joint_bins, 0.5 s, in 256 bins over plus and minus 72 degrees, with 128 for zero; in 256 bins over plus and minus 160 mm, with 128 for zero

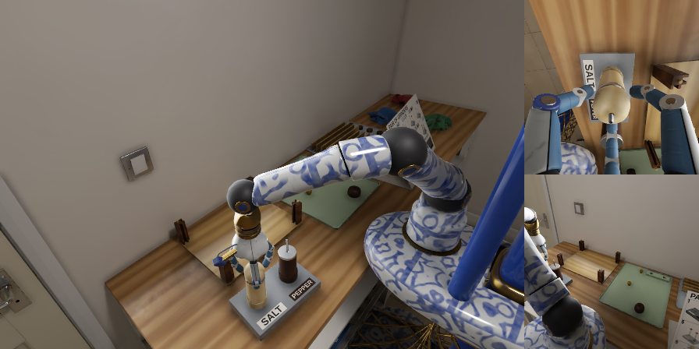R joints -81 45 -37 76 27 69 78, 346 470 163, 0 -1 -100, 81 -59 0, 61, tips 0 -38 146, 32 19 147, -34 20 146. Torso joints 573. Base. Camera -47 794 812, 59 -58 -56, -72 -69 -6

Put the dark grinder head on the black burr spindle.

127 120 126 130 124 133 128 119 128 126 128 129 128 128 127 128 128 128 128 128 128
